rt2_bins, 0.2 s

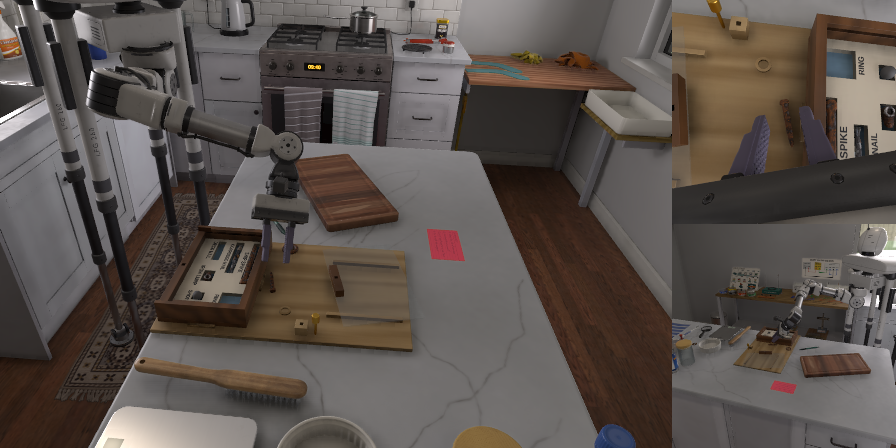R 878 -93 984, 41 -48 -77, -54 -81 22, 32. Base. Camera 1512 -570 1570, -59 60 -54, 70 71 3

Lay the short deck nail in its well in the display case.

0 130 124 117 128 128 128 220 128 128 128
